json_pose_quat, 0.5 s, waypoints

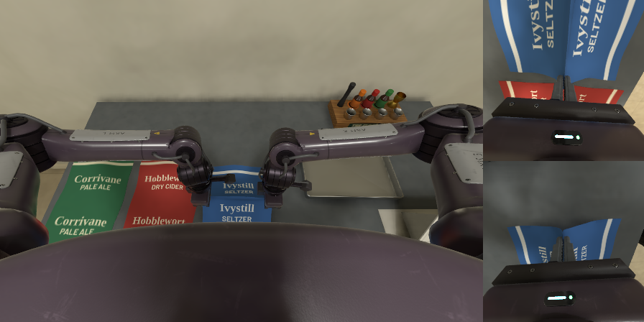R 316 -91 86, 0 0 -100, -100 1 0, 2. L 322 118 85, 0 0 -100, -100 2 0, 2. Base. Head 0 62. Camera 120 1 730, 47 0 -88, 0 -100 0
{"right": {"position": [0.316, -0.091, 0.086], "rotation": [0.001, -0.702, 0.712, -0.001], "gripper": 0.002}, "left": {"position": [0.322, 0.118, 0.085], "rotation": [0.001, -0.701, 0.713, -0.001], "gripper": 0.002}, "base": [0.000, 0.000, 0.000], "head": [0.002, 1.082]}

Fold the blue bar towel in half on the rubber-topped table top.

{"right": {"position": [0.317, -0.091, 0.145], "rotation": [-0.001, -0.706, 0.708, 0.000], "gripper": 0.001}, "left": {"position": [0.323, 0.118, 0.144], "rotation": [-0.001, -0.700, 0.714, 0.000], "gripper": 0.000}, "head": [0.004, 1.081]}
